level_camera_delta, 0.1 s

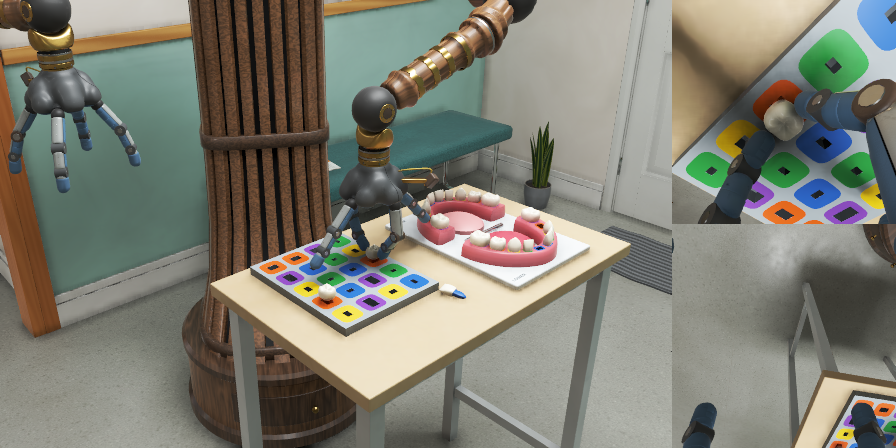R -504 458 1247, 0 100 0, 99 0 13, 195, tips 0 -110 179, 109 0 179, 0 109 179, -109 0 179. L 64 641 1229, 0 100 0, 65 0 -76, 31, tips 0 25 179, 146 0 158, 0 -25 179, -146 0 158. Base. Camera 689, -1 43 90, 100 2 0

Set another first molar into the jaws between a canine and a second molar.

L501501500500500500494t500495500i500500500m500505500r501500501 B500500500
